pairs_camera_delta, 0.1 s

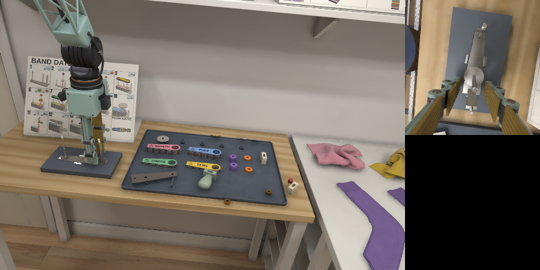R -356 56 994, -8 85 52, 6 -51 86, 54. Base. Camera 644, 8 -85 -52

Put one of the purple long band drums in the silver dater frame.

position x=+44 y=+0 z=-3 rotation rx=+0.1 ry=+0.1 rz=+0.1
